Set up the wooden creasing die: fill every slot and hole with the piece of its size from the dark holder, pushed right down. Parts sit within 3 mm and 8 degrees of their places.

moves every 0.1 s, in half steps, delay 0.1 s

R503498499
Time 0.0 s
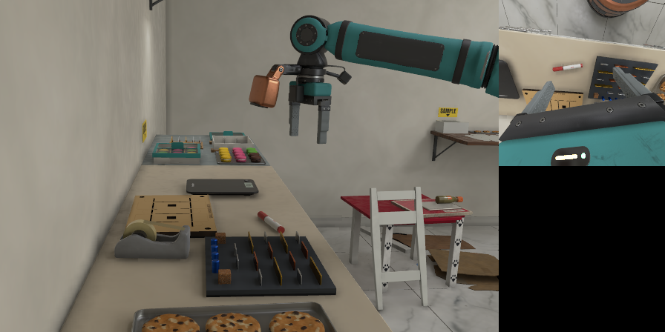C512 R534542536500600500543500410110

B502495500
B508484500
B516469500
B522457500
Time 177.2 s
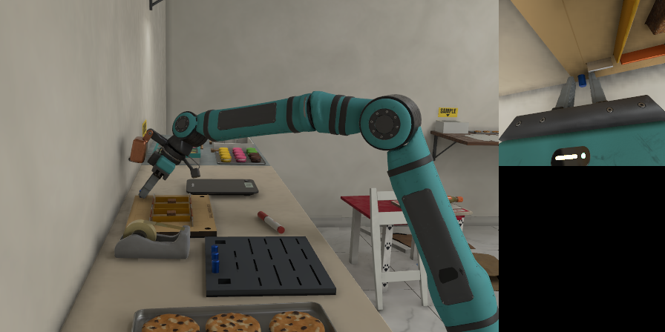C512 R426594591441581494511500401027

R502490498
R502480500
R502458498
R504432496
R512412479500500498500
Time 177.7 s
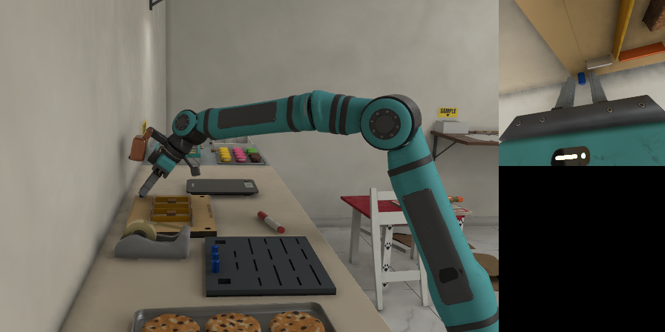C512 R426592591442581494511500401027

R527404455501500492500
R542414426502500486500
R557438402502500482500
R567466387502500480500
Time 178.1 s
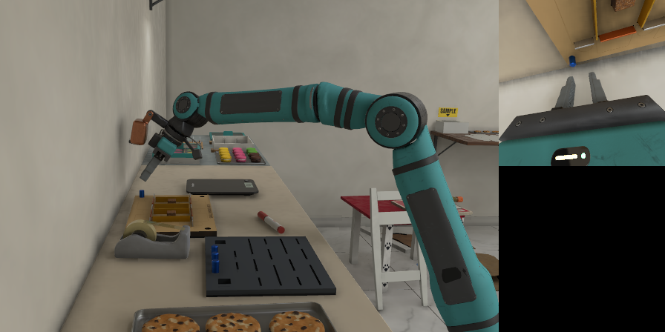C512 R429579585444583494511500401027

R572484377502500480500
R572492375502500480500
R572496375502500480500
R572496373502500480500
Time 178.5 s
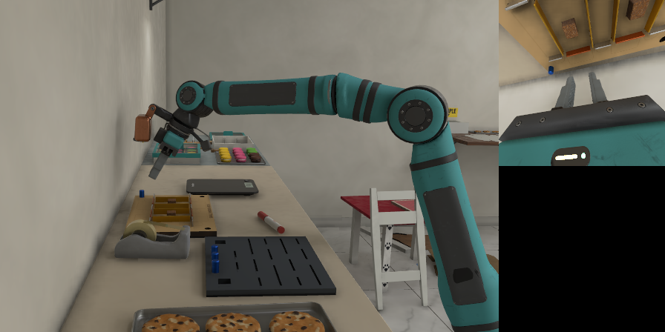C512 R439575568453588495510500401027

R574498373502500478500
R574496373502500478500
R574496373500500478500
R573496375500500480500
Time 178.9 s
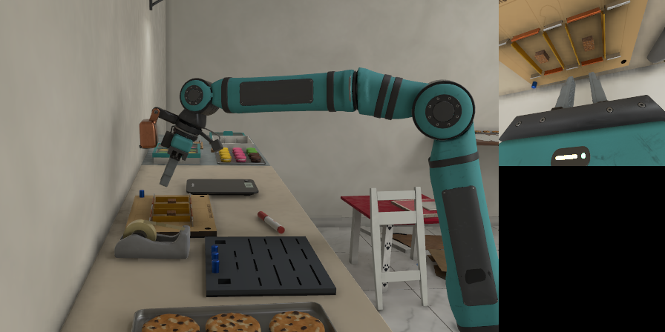C512 R450575548463593497510501401027

R573498375500500480500
R573496375502500480500
R573498373502498478500
R572496373502498478500
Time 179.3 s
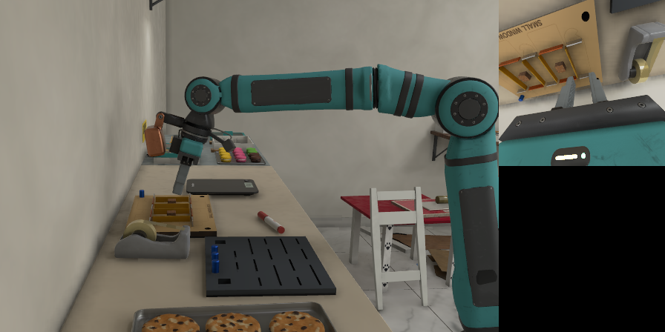C512 R460575529473596497510500401027

R572498373500500478500
R572498373500500480500
R574500373500500480500
R571508377502500480500
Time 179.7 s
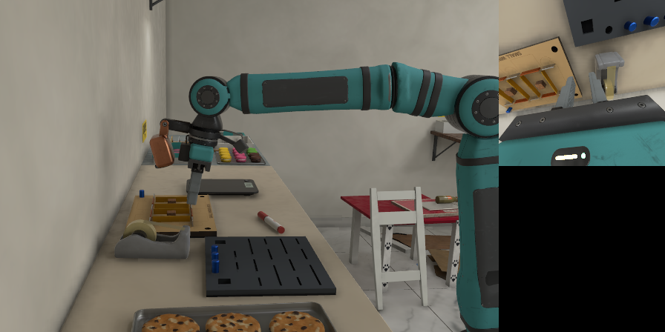C512 R471575509484599498511500401027

R569522383502500478500
R557538400502500480500
R542556426500500484500
R527560455499500488500
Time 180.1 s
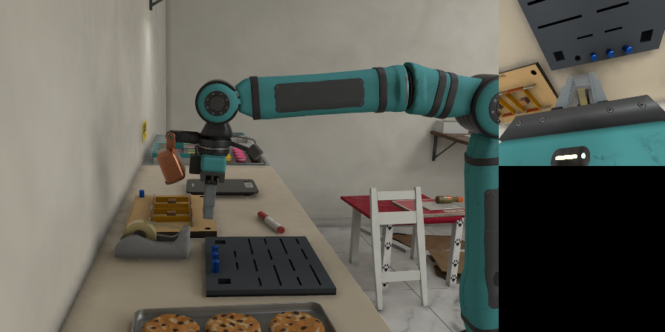C512 R481578491495600500511501401027

R514552479
R507534493
R504518498
hold
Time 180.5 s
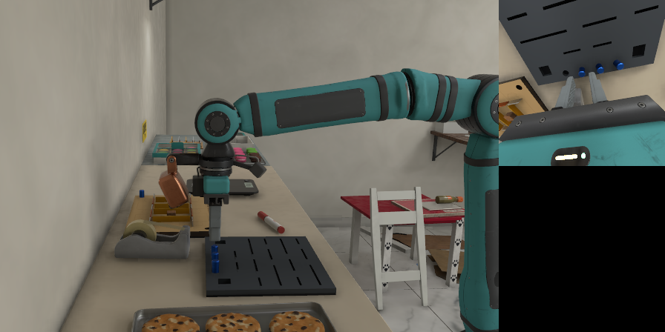C512 R484586486500600500511500401027

hold
hold
hold
R502510500
R502524500
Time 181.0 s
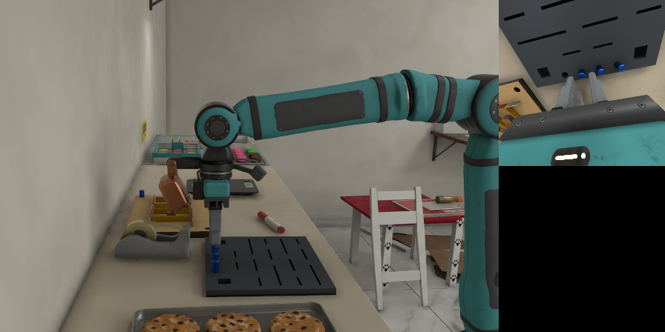C512 R484588486500600500511500401027

R502536500
R502536500
R502528498
R502518498
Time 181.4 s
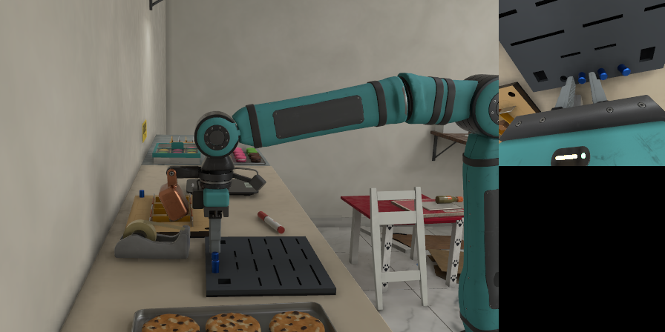C512 R484593486500600500511500401027

hold
hold
R502500500
R502498500500500500473
